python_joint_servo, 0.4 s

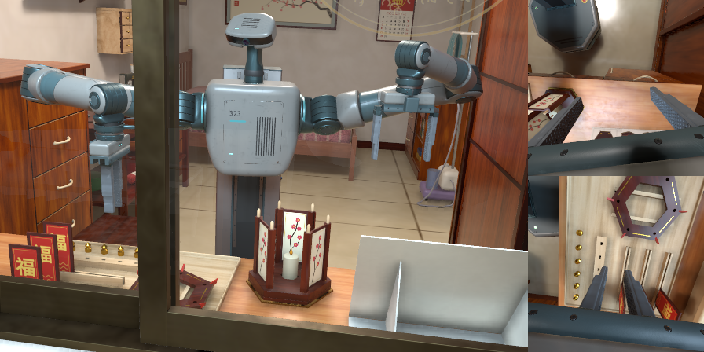R joints 115 58 -108 108 -76 89 -30, 556 -352 201, 0 1 -100, 98 -20 0, 32. L joints 132 65 -105 115 -64 103 -129, 463 377 322, 0 0 -100, 0 100 0, 128. Torso joints 641. Base. Camera 1818 -69 655, -96 6 -28, 5 100 4
right.servo_j([2.013, 1.005, -1.882, 1.889, -1.328, 1.556, -0.525])
right.gripper.move(0.032)
left.servo_j([2.304, 1.127, -1.837, 2.014, -1.119, 1.800, -2.244])
left.gripper.move(0.128)
torso.move(0.641)
base.move(0.000, 0.000, 0.000)

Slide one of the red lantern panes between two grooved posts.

right.servo_j([1.977, 1.159, -1.897, 1.725, -1.410, 1.592, -0.829])
left.servo_j([2.306, 1.126, -1.836, 2.011, -1.118, 1.802, -2.245])
torso.move(0.640)
